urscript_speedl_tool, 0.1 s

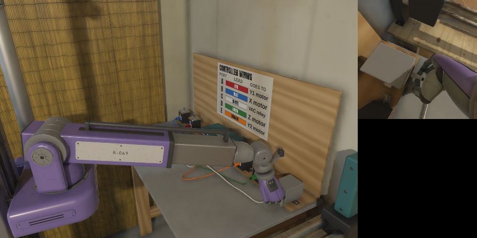R 332 687 820, 10 81 57, 37 50 -78, 0, tips 17 37 104, 19 57 104, 7 32 70, -8 28 64, -17 31 56. Base. Camera 716, -2 39 92, 100 4 0

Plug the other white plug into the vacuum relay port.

speedl(in_tool([0.017, 0.000, 0.004, 0.00, 0.00, 0.00]), a=5)
rq_move(253)
set_thumb([0.000, 0.000, 0.000])
set_index([0.000, 0.000, 0.000])
set_middle([0.000, 0.000, 0.000])
set_ring([0.000, 0.000, 0.000])
set_little([0.000, 0.000, 0.000])
set_base([0.000, 0.000, 0.00])
